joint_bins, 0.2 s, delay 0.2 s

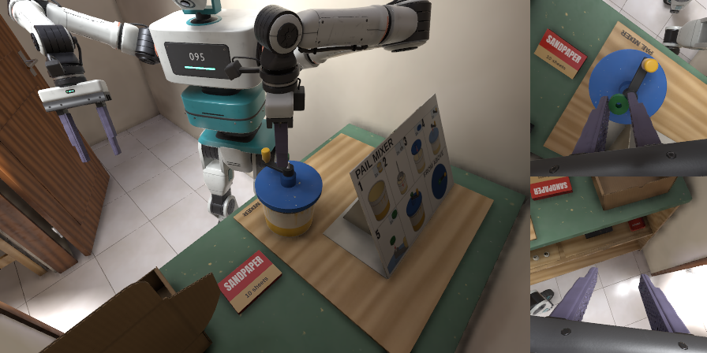R joints 134 47 -118 118 -74 61 30, 463 -137 260, 34 25 -91, 59 -81 0, 64. L joints 138 65 -117 114 -65 98 152, 372 311 268, 0 0 -100, -97 -26 0, 28. Torso joints 397. Camera 810 449 657, -66 -28 -70, -32 94 -7

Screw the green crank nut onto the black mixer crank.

128 128 128 128 128 128 128 127 125 133 127 136 123 125 130 0 128
